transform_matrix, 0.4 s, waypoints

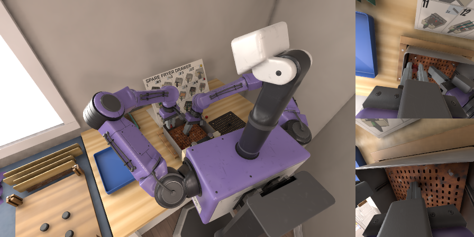R 422 19 36, -7 42 -90, 16 -89 -43, 0. L 445 102 107, 1 0 -100, 18 -98 0, 17. Base. Camera -137 299 796, 64 -26 -72, -39 -92 -1
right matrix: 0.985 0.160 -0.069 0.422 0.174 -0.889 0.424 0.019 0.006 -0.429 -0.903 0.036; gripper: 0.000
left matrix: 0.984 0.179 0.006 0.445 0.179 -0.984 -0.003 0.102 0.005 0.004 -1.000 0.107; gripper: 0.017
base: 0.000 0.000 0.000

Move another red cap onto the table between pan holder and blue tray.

right matrix: 0.985 0.157 -0.074 0.422 0.174 -0.893 0.415 0.020 0.000 -0.421 -0.907 0.029
left matrix: 0.984 0.177 -0.002 0.422 0.177 -0.984 -0.006 0.176 -0.003 0.005 -1.000 0.117; gripper: 0.000
base: 0.000 0.000 -0.001
